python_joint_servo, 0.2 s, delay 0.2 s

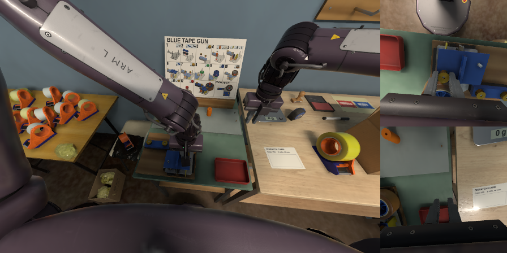R joints 129 39 -124 104 -75 26 -31, 484 -207 1042, 0 0 -100, 0 -100 0, 16. L joints 141 4 -136 126 -31 22 -156, 347 41 961, 0 0 -100, -2 100 0, 22. Torso joints 734. Base. Head 6 53. Camera 130 6 1437, 60 6 -80, 10 -100 0
right.servo_j([2.244, 0.682, -2.173, 1.815, -1.305, 0.456, -0.533])
right.gripper.move(0.016)
left.servo_j([2.465, 0.062, -2.371, 2.206, -0.537, 0.384, -2.720])
left.gripper.move(0.022)
torso.move(0.734)
base.move(0.000, 0.000, 0.000)
head.move(0.099, 0.918)

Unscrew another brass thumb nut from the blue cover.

right.servo_j([2.243, 0.682, -2.173, 1.815, -1.304, 0.455, -0.533])
left.servo_j([2.418, 0.099, -2.334, 2.198, -0.610, 0.373, -2.311])
left.gripper.move(0.012)
head.move(0.101, 0.918)
